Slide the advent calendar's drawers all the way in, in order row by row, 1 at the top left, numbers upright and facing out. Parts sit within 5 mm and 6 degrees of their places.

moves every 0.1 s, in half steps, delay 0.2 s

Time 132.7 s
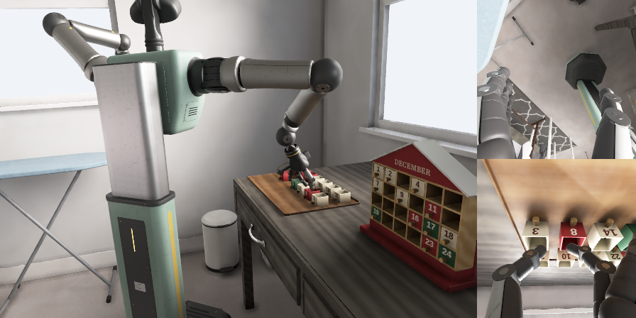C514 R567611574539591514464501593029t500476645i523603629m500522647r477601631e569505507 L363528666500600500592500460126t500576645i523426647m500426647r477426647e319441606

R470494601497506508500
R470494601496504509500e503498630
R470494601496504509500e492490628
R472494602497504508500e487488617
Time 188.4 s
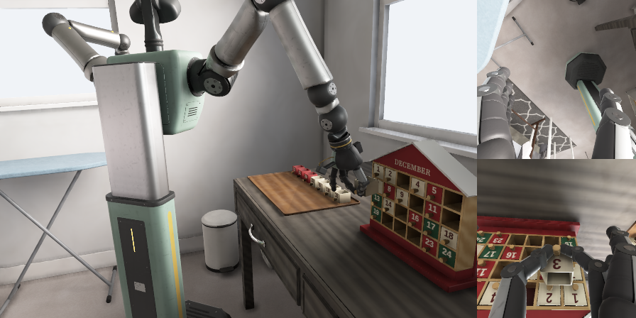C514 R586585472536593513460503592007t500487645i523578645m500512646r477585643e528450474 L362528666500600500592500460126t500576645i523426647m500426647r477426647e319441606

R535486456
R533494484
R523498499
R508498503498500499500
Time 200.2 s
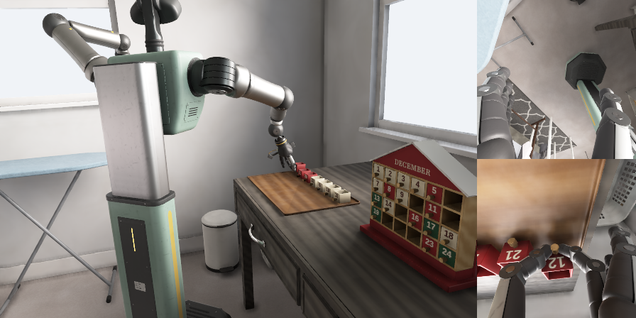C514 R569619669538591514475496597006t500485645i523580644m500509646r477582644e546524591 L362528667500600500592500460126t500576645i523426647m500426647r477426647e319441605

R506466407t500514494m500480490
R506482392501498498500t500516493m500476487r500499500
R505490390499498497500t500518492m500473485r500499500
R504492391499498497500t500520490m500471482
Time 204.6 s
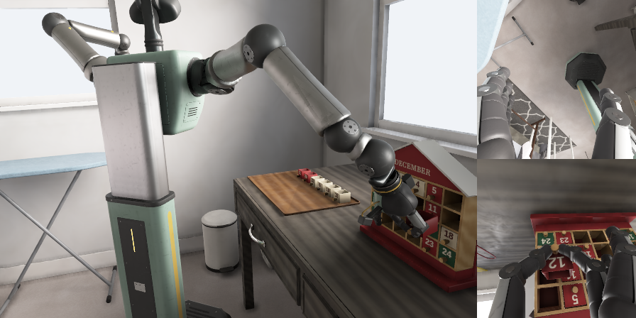C514 R600594424550582527461494592006t500485644i523577645m500509646r477578645e519489453 L362528666500600500592500460126t500576645i523426647m500426647r477426647e320441606

R506496502t500510496m500484492e506502499
hold
hold
hold
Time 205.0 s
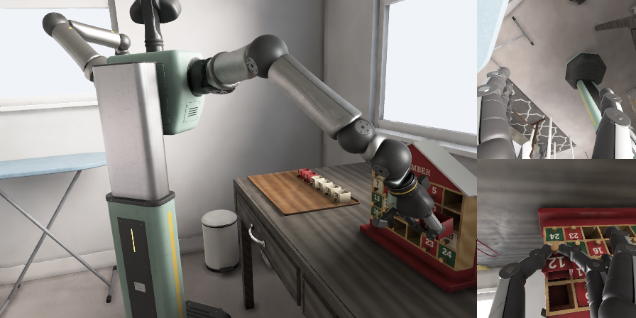C514 R605593423550582526461494592006t500485645i523577645m500509646r477578645e520491453 L363528666500600500592500460126t500576645i523426647m500426647r477426647e320441606

hold
hold
hold
R498498503
hold
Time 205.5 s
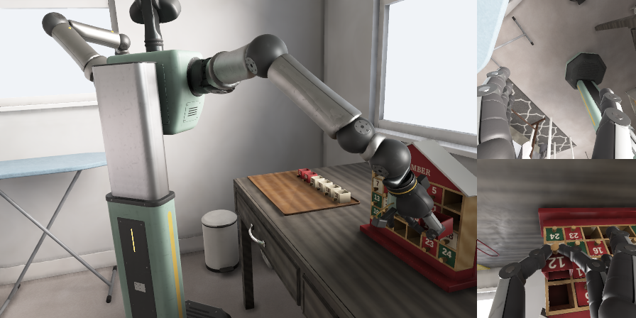C514 R604593423550582526461494592006t500485645i523577645m500509646r477578645e520490453 L363528666500600500592500460126t500576645i523426647m500426647r477426647e319441606

hold
R500498500
R499498502498500503500
R497500505496500509500
R494500505495500511500
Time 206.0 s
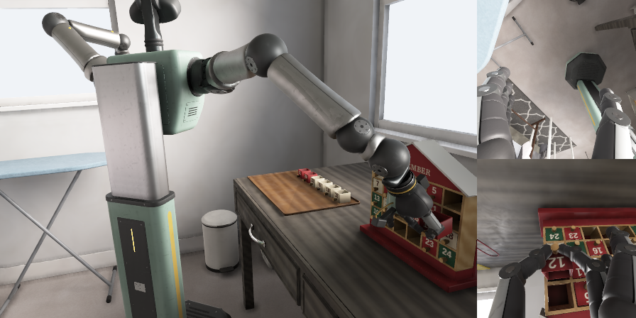C514 R604593423550583526461495592006t500485645i523577645m500509646r477578645e521490453 L362528666500600500592500460126t500576645i523426647m500426647r477426647e319441606

R495500504
hold
hold
R502494501504500491500
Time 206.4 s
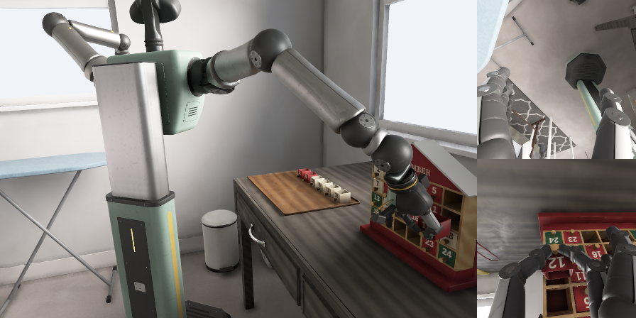C514 R604594424545586524461495592006t500485645i523577645m500509646r477578645e523487455 L363528666500600500592500460126t500576645i523426647m500426647r477426647e319441606

R506492502507500483500
R511494502505500486500
R517496504502500494500
R517498507
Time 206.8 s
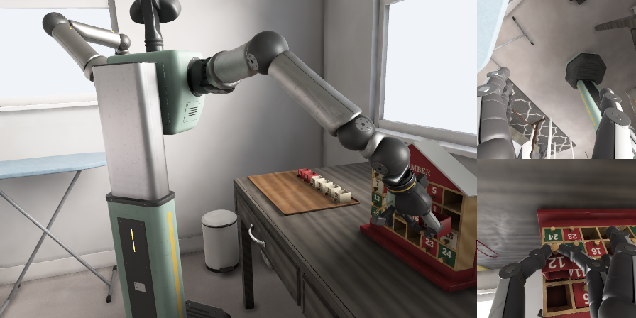C514 R604593424551582526461495592006t500485645i523577645m500509646r477578645e520489453 L363528666500600500592500460126t500576645i523426647m500426647r477426647e319441606

R515500506
R511504498
R506508492e499522497
R505504496499502502500e499512497
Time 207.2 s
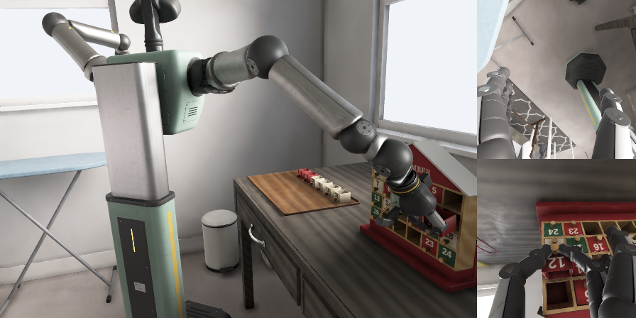C514 R609593425553581527461495592006t500485645i523577645m500509646r477578645e522492453 L363528666500600500592500460126t500576645i523426647m500426647r477426647e319441606

R506496502498504503500e503494502
R509490511496510509500e512474508
R512488518495516514500
R513486521494516515500
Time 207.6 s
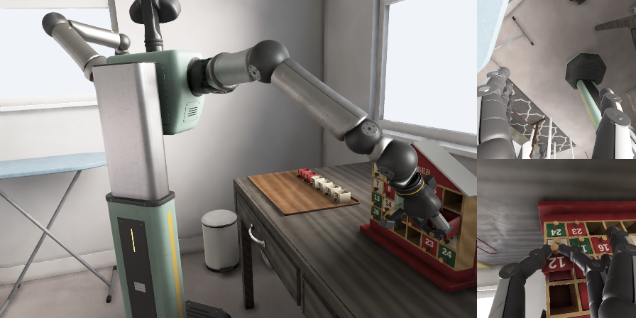C514 R610594424552582525463495593006t500485645i523577645m500509646r477578645e522492454 L362528666500600500592500460126t500576645i523426647m500426647r477426647e320441606

R514486519494516515500
R508490510498510511500
hold
hold
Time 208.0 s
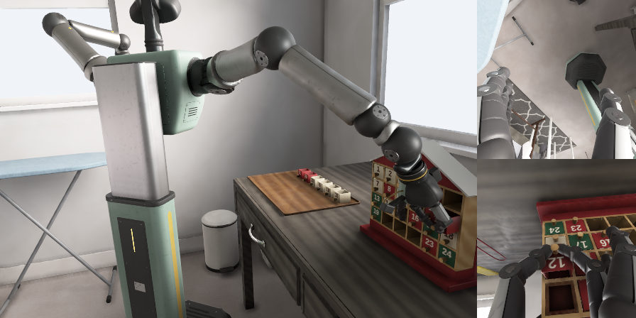C514 R613591428544588516475495597006t500485645i523577645m500509646r477578645e527485457 L363528666500600500592500460126t500576645i523426647m500426647r477426647e320441606

hold
R504498501499494494500t500508498m500488495
R511498502500488490500t500503499m500496498
R514498505501486488500t500499500m500501500
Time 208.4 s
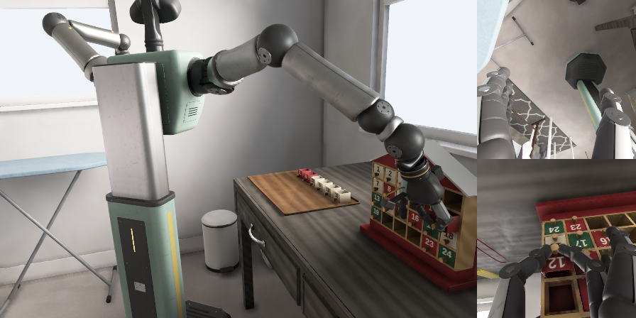C514 R613591428544588516475495597006t500485645i523577645m500509646r477578645e527485457 L363528666500600500592500460126t500576645i523426647m500426647r477426647e320441606

R515500506502486487500
R517500504501484484500t500499500m500501500
R515500503501484484500
R511498502502484487500t500497500m500503500
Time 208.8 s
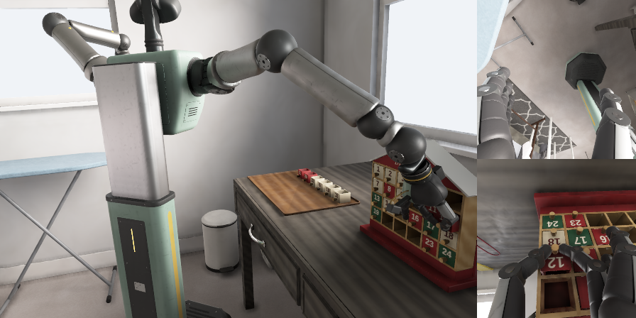C514 R617592429550584521464497593010t500483645i523577645m500511647r477578645e526490456 L363528666500600500592500460126t500576645i523426647m500426647r477426647e320441606

R506498502501486488500t500495499m500504499
Rt500495499
R500500500499498497500t500497500i500506497m500504500r500506497
Rt500499500i500514493r500513493
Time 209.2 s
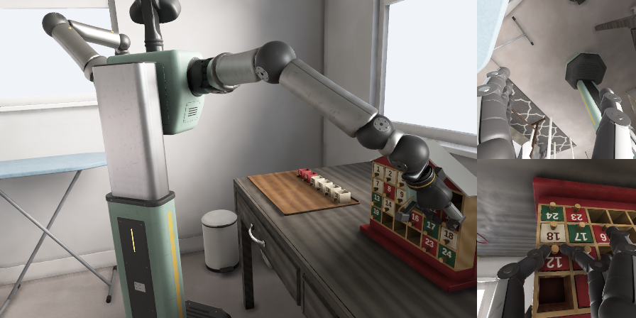C514 R619592429555579528454500589015t500481645i523577645m500514646r477578645e525495455 L363528666500600500592500460126t500576645i523426647m500426647r477426647e320441606

R499498502t500501501i500514492m500503501r500514492
Rt500502500i500513492r500513492
Rm500501500r500508494
R494498501t500501500i500507495m500501500r500507495
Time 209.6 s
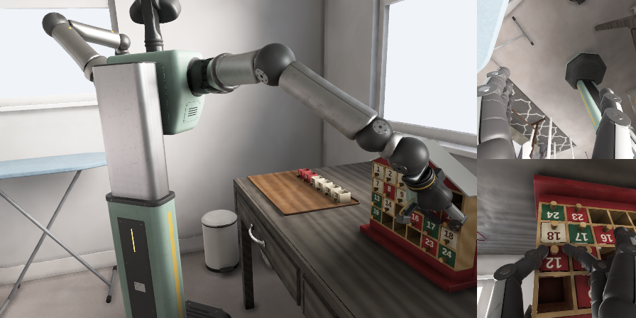C514 R619592429556578528454501589020t500479645i523590639m500517647r477589639e525495455 L362528666500600500592500460126t500576645i523426647m500426647r477426647e320441606

R473498496t500499500i500506495r500507495
R448498498t500499500i500506495
R437500525499502502500i500505496r500505496
R439502560
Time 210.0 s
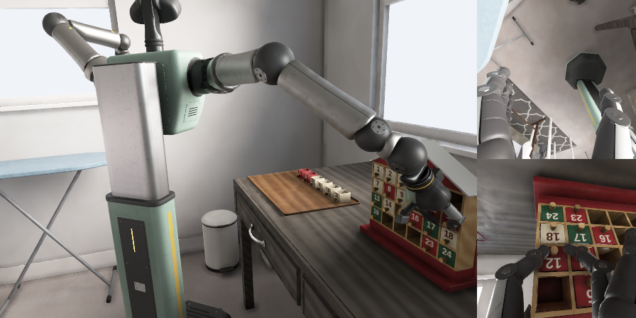C514 R616592429555578528454501589020t500480645i523598633m500518647r477599632e521492453 L363528666500600500592500460126t500576645i523426647m500426647r477426647e320441606

R451504585499502504500i500502498
R464506599498502506500
R470508603498502506500
R472510602498502506500i500503497
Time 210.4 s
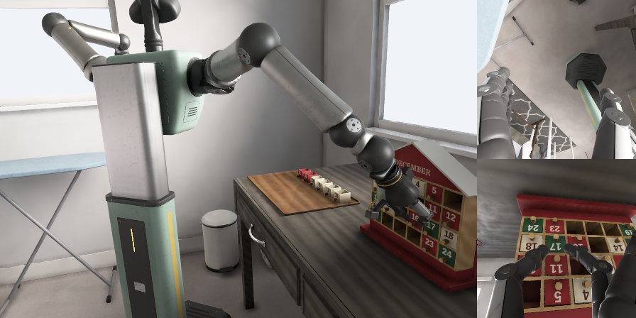C514 R605592440555579526456501590021t500479645i523602629m500518647r477602630e516482453 L362528666500600501592500460126t500576645i523426647m500426647r477426647e320441606

R470508601498502506500e520458521
R469506602499502504500i500504496e542452534
R469508602499502504500i500504496e544460535
R469510605499502504500e549466538
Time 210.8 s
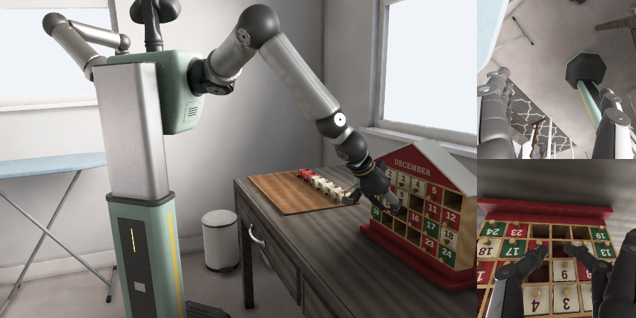C514 R597594464552582523458501591021t500479645i523600632m500518647r477602629e520470458 L362528666500600501592500460126t500576645i523426647m500426647r477426647e320441606

R470508601499502504500e541476533
R469508602498502506500e530488523
R471506599498504506500
R470506601
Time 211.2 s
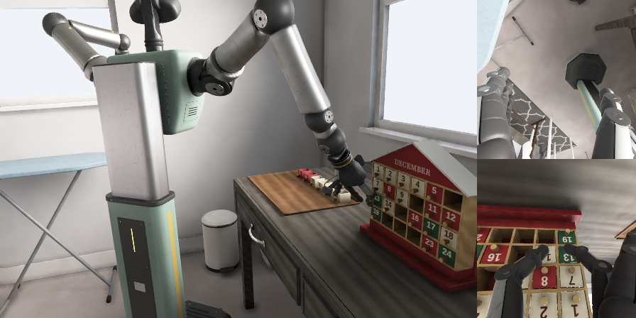C514 R591596487549584521459500591021t500479645i523600632m500518647r477602629e528464465 L363528666500600500592500460126t500576645i523426647m500426647r477426647e319441606

R473508600498502503500
R476506602498502506500
R479506605498502506500
R484508605499504504500
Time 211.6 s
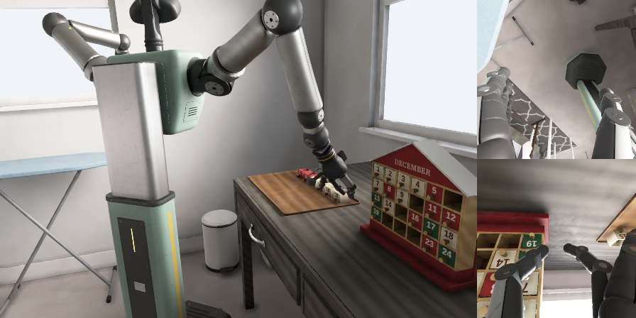C514 R584598509547586519461501592021t500479645i523600632m500518647r477602629e535466469 L362528666500600500592500460126t500576645i523426647m500426647r477426647e319441606

R487508605499504504500
R488506606498502506500e557548534
R490506603497502505500e559556538
R494506605498504503500
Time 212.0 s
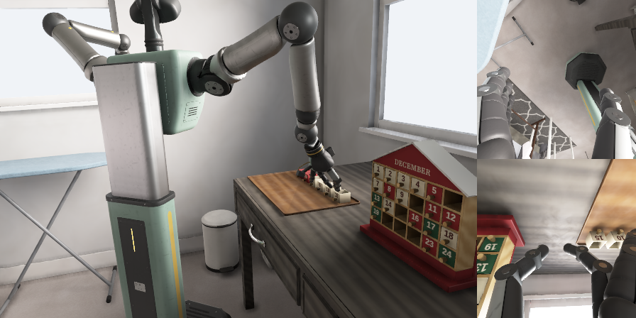C514 R581599529544588517464500593021t500479645i523600632m500518647r477602629e544471474 L362528666500600500592500460126t500576645i523426647m500426647r477426647e319441606

R494506605499504504500
R492506604498504506500
R492506601
R492506604499504504500
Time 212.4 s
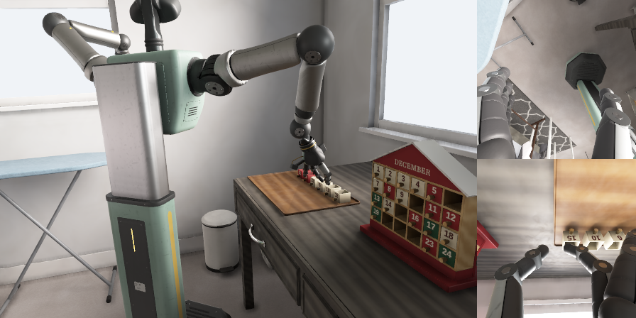C514 R579601555541590515466500594021t500479645i523600632m500518647r477602629e561489488 L363528666500600500592500460126t500576645i523426647m500426647r477426647e319441606

R492506601498504506500
R489506604497502505500
R490506603498502503500
R492506604499504504500e518554605
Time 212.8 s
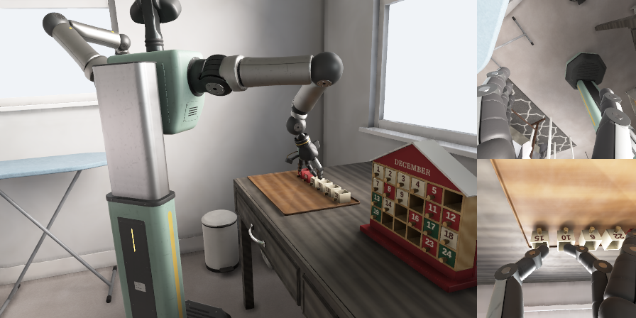C514 R578603576538592513468500595021t500479645i523600632m500518647r477602629e568501503 L363528666500600500592500460126t500576645i523426647m500426647r477426647e319441606

R492506604498504506500
R492504604
R489506601498502503500e499524608
R489506604499504504500e494502615
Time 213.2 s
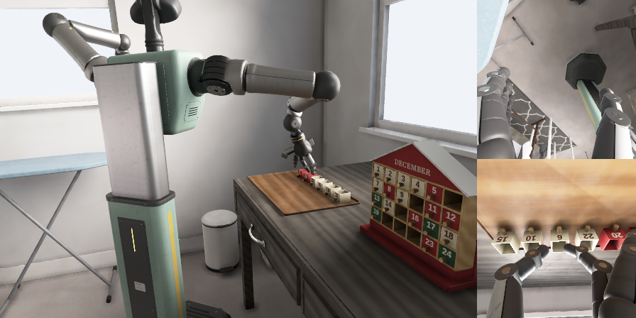C514 R576604601534593511470500595021t500479645i523600632m500518647r477602629e572516530 L363528666500600500592500460126t500576645i523426647m500426647r477426647e319441606

R492504604499504504500e490486614
R493506602499502504500e482490609
R493504602499502504500e472500605
R493506599499502504500e464506602
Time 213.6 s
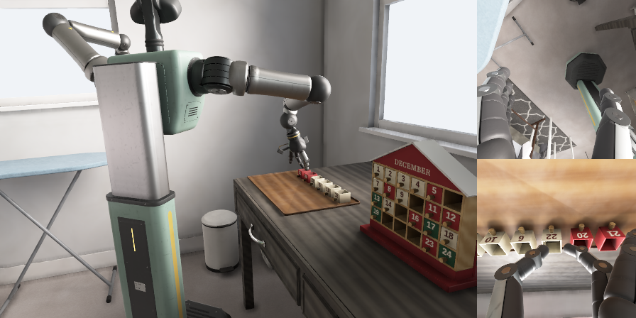C514 R574606625531595509472500596021t500479645i523600632m500518647r477602629e569515555 L362528666500600500592500460126t500576645i523426647m500426647r477426647e319441605

R492512594499502504500
R492518582499502504500
R495530553501502503500
R499536523
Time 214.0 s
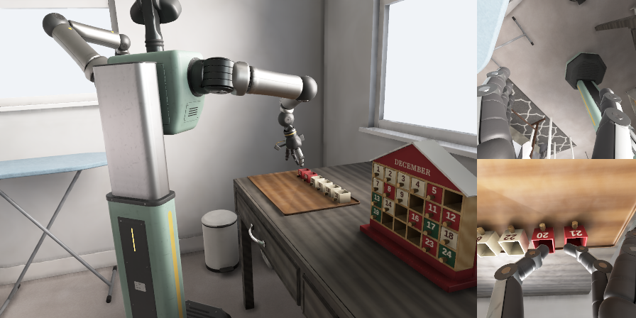C514 R572608646528596507474501596021t500479645i523600632m500518647r477602629e560517575 L362528667500600500592500460126t500576645i523426647m500426647r477426647e319441605

R501526503
hold
hold
hold
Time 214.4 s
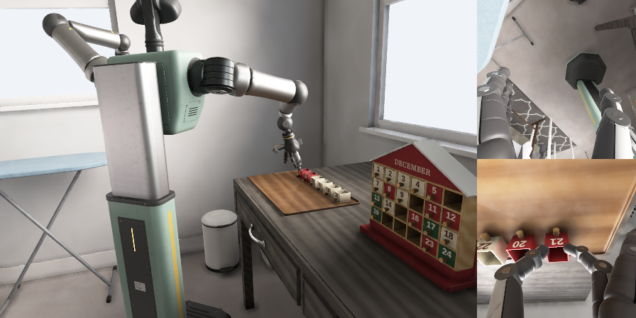C514 R572614652527596506474501597021t500479645i523600632m500518647r477602629e557520579 L362528667500600500592500460126t500576645i523426647m500426647r477426647e319441605

R498498499
hold
R500514500
R503544499
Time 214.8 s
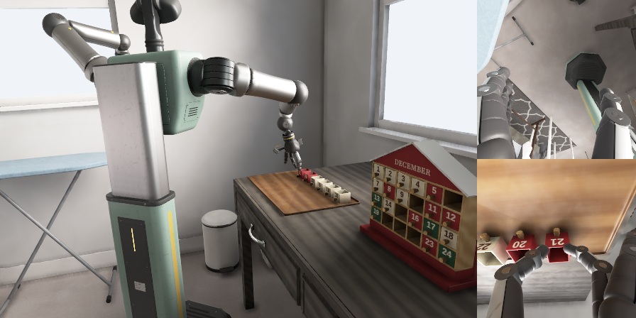C514 R572614652527596507474500597021t500479645i523600632m500518647r477602629e558520579 L362528666500600500592500460126t500576645i523426647m500426647r477426647e319441605

R503558499502500501500
R503548499
R503526499
R501510498
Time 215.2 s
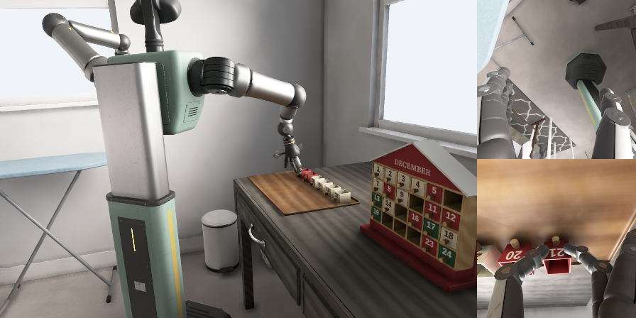C514 R572624652526596507474500597021t500479645i523600632m500518647r477602629e555525580 L362528667500600500592500460126t500576645i523426647m500426647r477426647e319441605

hold
hold
hold
Rt500500501
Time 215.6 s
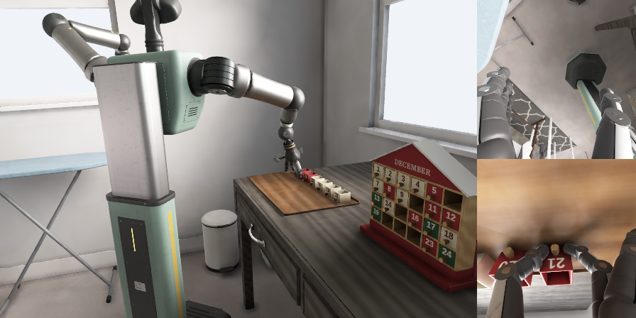C514 R573626653527596508474500597021t500480645i523600632m500518647r477602629e555526580 L362528666500600500592500460126t500576645i523426647m500426647r477426647e319441605

Rt500501501i500503497m500498500
R501500496t500504500m500495500
R502500494t500505500
R501500496498502499500t500505500m500495500
R501500498t500505500m500495500
R500500500500500500500t500505500m500495500
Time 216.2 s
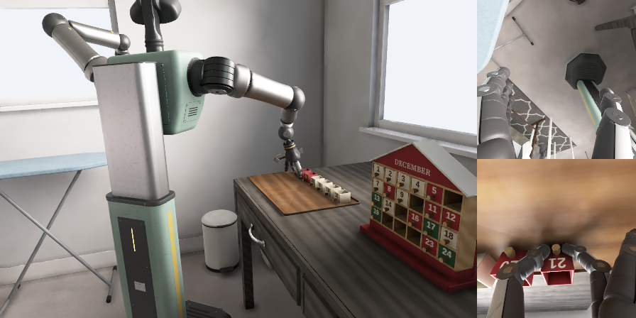C514 R573626652527596507474500597014t500483645i523599632m500514647r477602629e555526580 L362528666500600500592500460126t500576645i523426647m500426647r477426647e319441605

Rt500503500m500497500
Rt500508496i500502498m500487494r500498502
Rt500516492i500499501m500475486r500494505
Rt500522488i500496503m500467479
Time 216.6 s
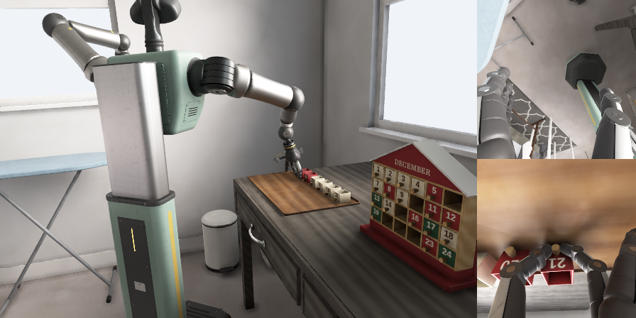C514 R573626652527596506475501597009t500485645i523599632m500512647r477602629e554526581 L362528666500600500592500460126t500576645i523426647m500426647r477426647e319441605

Rt500519490i500494504m500472483r500494505
R499490497t500513494i500493505m500480490r500494505
R499480497t500508497i500493505m500486494r500493505
R501482498i500493504r500493505
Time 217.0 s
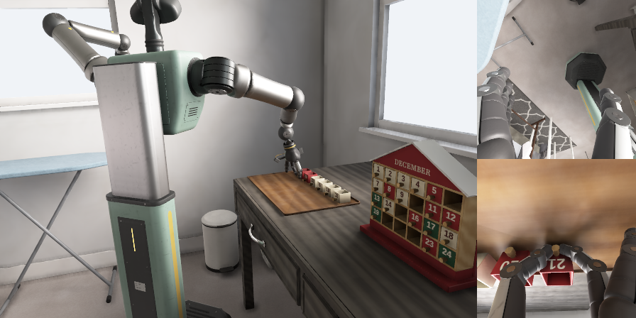C514 R573626652527596506475501597006t500487644i523594636m500510646r477596634e555526580 L362528667500600500592500460126t500576645i523426647m500426647r477426647e319441605

Ri500493504
Rt500509496i500495503r500494503
Ri500494503
hold
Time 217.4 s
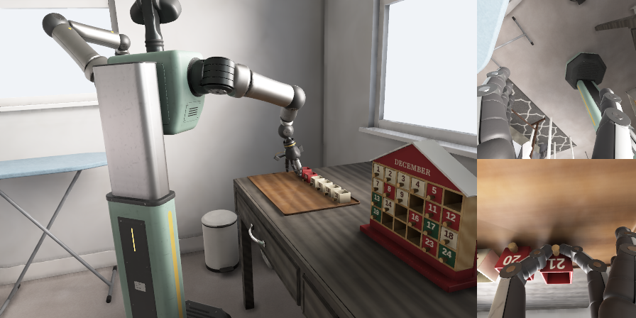C514 R573623652527596507475500597007t500486644i523586641m500510646r477589640e555525580 L362528666500600500592500460126t500576645i523426647m500426647r477426647e319441605

Rr500495503
Ri500496501r500494503
R501498496
hold
